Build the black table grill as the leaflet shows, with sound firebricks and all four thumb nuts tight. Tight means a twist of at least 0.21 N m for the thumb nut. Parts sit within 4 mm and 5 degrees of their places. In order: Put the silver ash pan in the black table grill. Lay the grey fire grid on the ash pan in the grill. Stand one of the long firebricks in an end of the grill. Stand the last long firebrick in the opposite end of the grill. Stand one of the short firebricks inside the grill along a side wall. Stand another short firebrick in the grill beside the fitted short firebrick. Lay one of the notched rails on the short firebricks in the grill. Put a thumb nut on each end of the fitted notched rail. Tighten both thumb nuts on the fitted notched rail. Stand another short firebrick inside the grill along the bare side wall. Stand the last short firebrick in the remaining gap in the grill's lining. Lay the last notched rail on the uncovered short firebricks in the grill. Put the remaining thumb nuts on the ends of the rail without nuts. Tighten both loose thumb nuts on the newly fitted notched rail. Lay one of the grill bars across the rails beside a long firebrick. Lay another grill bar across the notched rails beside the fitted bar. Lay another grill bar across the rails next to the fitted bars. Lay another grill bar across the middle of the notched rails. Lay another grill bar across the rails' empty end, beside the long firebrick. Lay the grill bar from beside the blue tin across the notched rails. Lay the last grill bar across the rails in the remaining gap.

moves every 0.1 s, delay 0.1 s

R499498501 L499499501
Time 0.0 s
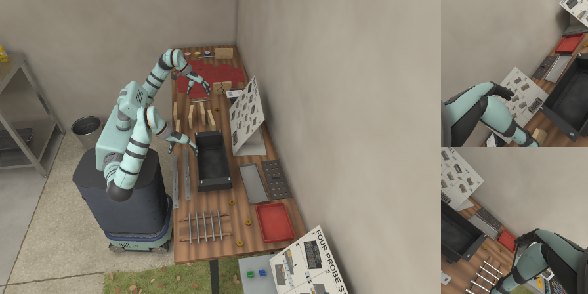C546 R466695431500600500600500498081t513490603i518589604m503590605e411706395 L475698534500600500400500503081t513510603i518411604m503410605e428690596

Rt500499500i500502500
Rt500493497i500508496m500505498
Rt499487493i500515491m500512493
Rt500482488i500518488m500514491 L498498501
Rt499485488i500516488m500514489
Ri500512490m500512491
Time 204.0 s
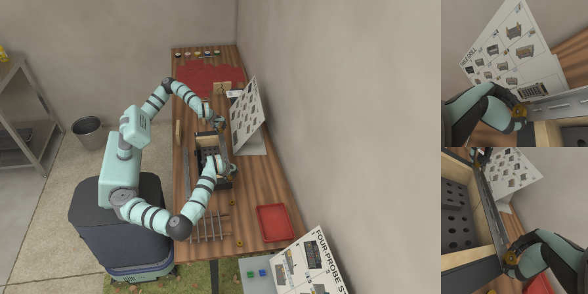C546 R513759449499600500583501556020t512524604i520557605m505556605e466724367 L501759533499600500417500444020t513476604i519442605m505444605e431713573

R499498501500553499500 L499498501500553500500t501487496i499509498m500508498
R499498501499552500500t503514496i499494498m500494498 L499498500500553500500t500487496
R499498501499553500500t504511497i499496499m500496498 L499498500499553500500
R499498501499553499500t504509498i499497499m500497499 L499498500498553500500
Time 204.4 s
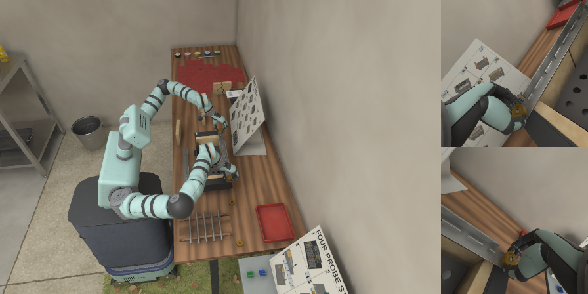C546 R513759450499600501598501479019t511523604i520556605m506555605e467711380 L501759534499600501402499521020t513475604i519442605m505444605e421723584

R500497500499552499500t504506499i499498500m500498500 L499498500498551500500t500490497i500507498m500506497e509512499
R500497500499544499500t501503500i500499500m500499500 L499498499499544499500t500496499i500503499m500502499
R499497500499533499500t500501500i501500500m500501500 L499498499499534499500t500501500i500499500m500499500
R499497500499519500500t500500499i501501500 L499498499499520500500t500501500
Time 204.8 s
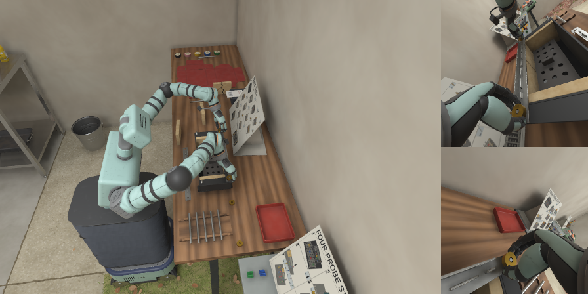C546 R513759450500600500561500421021t510522604i520556605m506555605e464700402 L502759534500600500439500580021t513476604i520442605m505443605e423728584

R499498499500507500500t501499500i500502500m500501500 Lt500502500i499498500m500499500
Rt501498500i500503500m500502500 Lt500503500i500498500m500498500
Rt501498500i500503500m500502500 L498498498t500502500
Rt501498500i500501500 Li500499500
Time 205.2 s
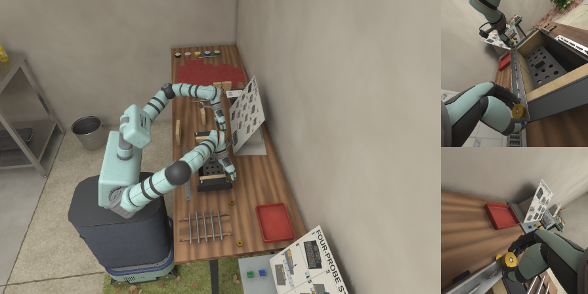C546 R513759450500600500551500414026t510520604i520558605m506558605e463698407 L502759534500600500449500586026t513478604i519439605m505441605e426730583

Ri500501500m500502500 Li500501500
Rt501499500
R499500497t502499500i500501500 L500498497
Rm500501500
Lt500502500
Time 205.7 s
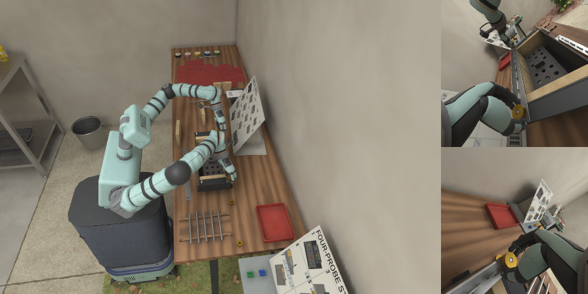C546 R513759450500600500551500414029t512518604i520560605m506560605e463698407 L502759534500600500449500586026t513479604i520440605m505440605e426730583

hold
hold
R499498499500489500500 L499498499500489500500m500499500
R499498499500477500500 L499498499501477500500t500501501
R499499498500463500500 L498498498501463500500
